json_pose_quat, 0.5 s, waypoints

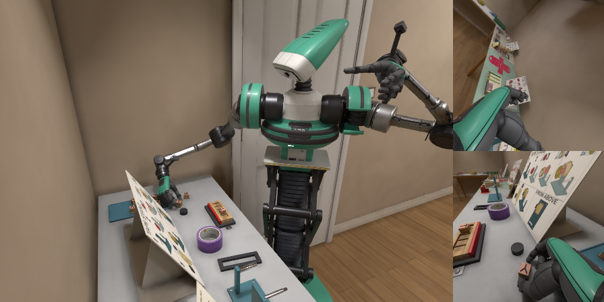R 162 -521 21, -1 59 -81, 100 3 0, 21, tips 16 22 124, 15 72 126, 7 44 73, -10 39 62, -22 39 56. L 426 130 635, 54 -84 -9, -82 -55 18, 96, tips 15 12 123, 21 -106 124, 4 -106 125, -13 -107 122, -28 -104 102. Base. Camera 1162 -40 718, -90 -22 -38, -23 97 -1
{"right": {"position": [0.162, -0.521, 0.021], "rotation": [0.221, -0.663, -0.682, -0.216], "gripper": 0.021, "thumb": [0.016, 0.022, 0.124], "index": [0.015, 0.072, 0.126], "middle": [0.007, 0.044, 0.073], "ring": [-0.010, 0.039, 0.062], "little": [-0.022, 0.039, 0.056]}, "left": {"position": [0.426, 0.130, 0.635], "rotation": [0.377, 0.678, -0.290, 0.561], "gripper": 0.096, "thumb": [0.015, 0.012, 0.123], "index": [0.021, -0.106, 0.124], "middle": [0.004, -0.106, 0.125], "ring": [-0.013, -0.107, 0.122], "little": [-0.028, -0.104, 0.102]}, "base": [0.000, 0.000, 0.000]}

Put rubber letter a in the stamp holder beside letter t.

{"right": {"position": [0.173, -0.547, 0.050], "rotation": [0.208, -0.698, -0.656, -0.197], "thumb": [0.016, 0.021, 0.124], "middle": [0.007, 0.044, 0.075], "ring": [-0.009, 0.039, 0.064], "little": [-0.022, 0.040, 0.059]}, "left": {"position": [0.426, 0.130, 0.634], "rotation": [0.376, 0.678, -0.289, 0.561]}, "base": [0.000, 0.000, 0.001]}
